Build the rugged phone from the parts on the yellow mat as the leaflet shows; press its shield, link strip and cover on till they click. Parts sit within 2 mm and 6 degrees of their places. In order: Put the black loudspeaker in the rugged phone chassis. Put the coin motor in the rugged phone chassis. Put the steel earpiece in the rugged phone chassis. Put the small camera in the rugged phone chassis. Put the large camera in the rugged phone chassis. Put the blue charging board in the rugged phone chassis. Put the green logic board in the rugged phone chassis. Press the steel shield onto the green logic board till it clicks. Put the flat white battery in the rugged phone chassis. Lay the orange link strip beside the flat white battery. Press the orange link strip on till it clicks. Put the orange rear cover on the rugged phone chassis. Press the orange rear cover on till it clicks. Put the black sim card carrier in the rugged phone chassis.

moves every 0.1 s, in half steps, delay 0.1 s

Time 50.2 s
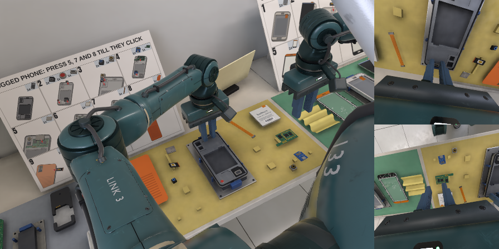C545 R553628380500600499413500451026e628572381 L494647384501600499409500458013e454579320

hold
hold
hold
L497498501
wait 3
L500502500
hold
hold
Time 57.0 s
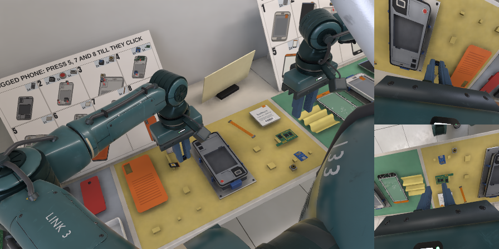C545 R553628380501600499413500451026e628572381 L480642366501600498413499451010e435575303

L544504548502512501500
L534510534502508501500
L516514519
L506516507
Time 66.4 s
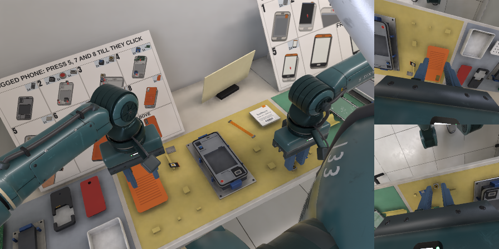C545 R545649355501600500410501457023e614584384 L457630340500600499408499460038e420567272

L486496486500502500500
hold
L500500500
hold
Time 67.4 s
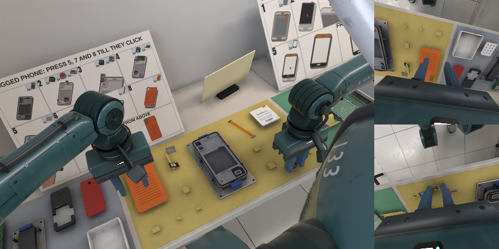C545 R545650356501600500410501457023e614584384 L454629337500600499408499461038e419567269

R500506500
R500504500
R500504500
hold
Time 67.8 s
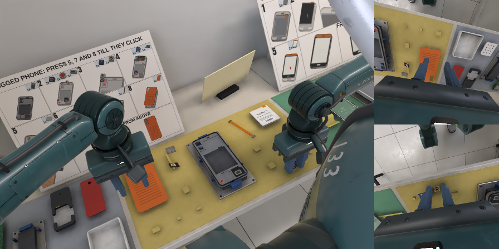C545 R545651356501600500410501457023e614585384 L454629337500600499408499461038e419567269

hold
hold
R500500500500500500497
R500500500500500500496
hold
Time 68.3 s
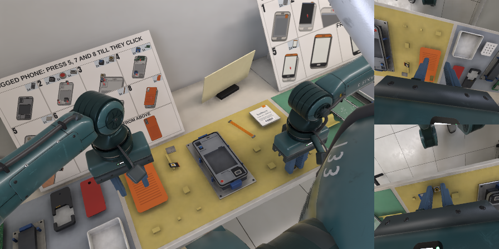C545 R545652356501600500410501457019e614585384 L454629337500600499408499461038e419567269

R500500500500500500497
hold
R500500500500500500497
hold
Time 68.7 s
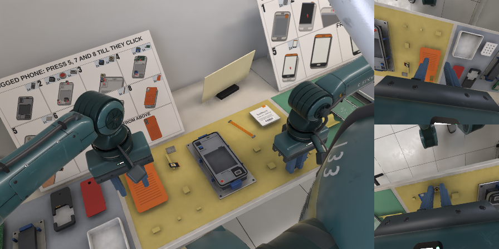C545 R545652356501600500410501457014e614585384 L454629337500600499408499461038e419567269

R500500500500500500497
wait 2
R500494500500500500496
R500490500500500500509
R497482501
R493474502
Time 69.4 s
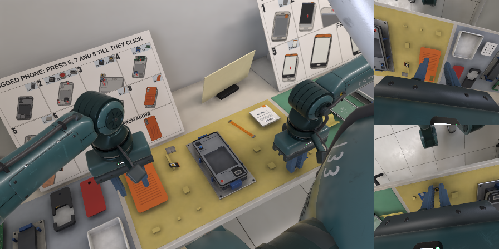C545 R545650356501600500410501457013e614584384 L454629337500600499408499461038e419567269

R483466505
R474462507
R456464516499500502500
R439472522
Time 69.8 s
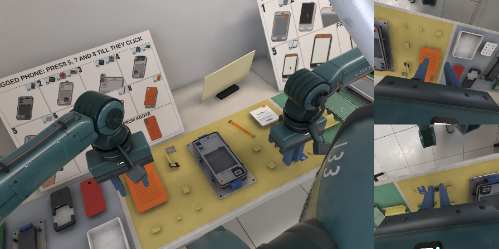C545 R542643357501600500410501457014e611582385 L454629337500600499408499461038e419567269

R425484525501500503500
R418496527
R416500531503500503500
R417502533502500505500
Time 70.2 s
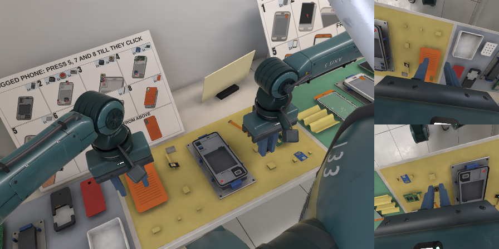C545 R524640363499600500410500457014e594581387 L454629337500600499408499461038e419567269

R419502534
R417502533501500503500
R416502531502500505500
R415500528
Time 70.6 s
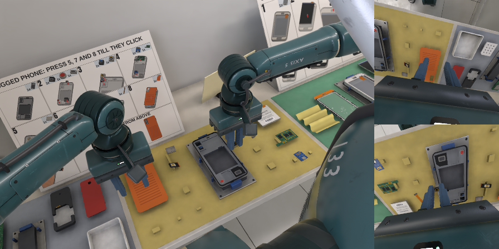C545 R506640370497600501410498457014e579581385 L454629337500600499408499461038e419567269

R422500527
R431500526503500503500
R451506523
R470512517501500503500
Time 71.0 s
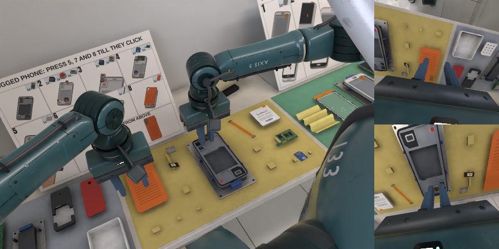C545 R490640375495600502410497457014e567581381 L454629337500600499408499461038e419567269

R486518508
R497516503
R500512500
R500506500
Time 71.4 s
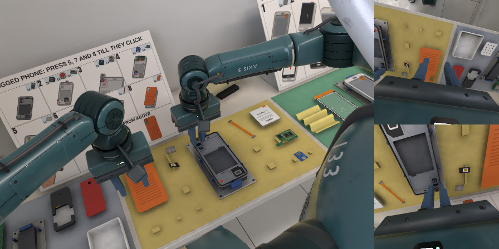C545 R487643377495600502410496457014e565583380 L454629337500600499408499461038e419567269

R498504499
hold
R500502500
R501502498
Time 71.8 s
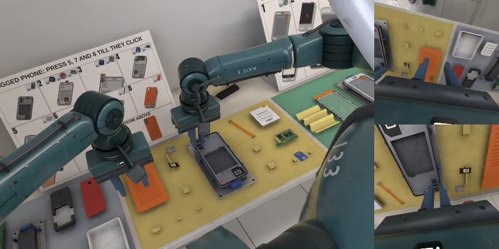C545 R487644377495600502410496457014e565583380 L454629337500600499408499461038e419567269

hold
hold
hold
R499500502
hold
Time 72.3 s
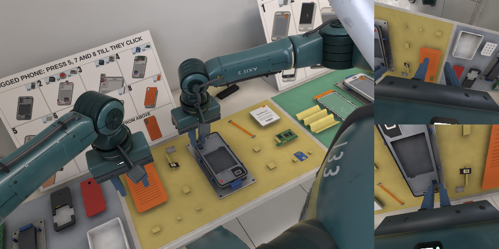C545 R487644376495600502410496457014e565583380 L454629337500600499408499461038e419567269

hold
R500502500
hold
R499502502
hold
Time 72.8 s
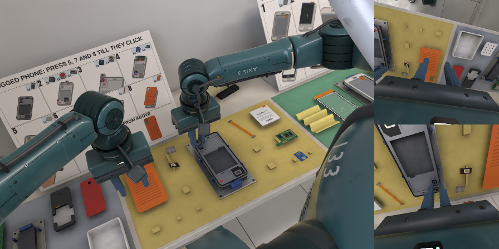C545 R487645377495600502410496457014e565583380 L454629337500600499408499461038e419567269

hold
R500502500
hold
hold
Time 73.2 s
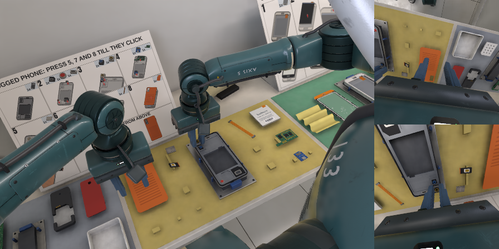C545 R487645377495600502410496457014e565583380 L454629337500600499408499461038e419567269

hold
hold
hold
R502500501
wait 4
R502500501
hold
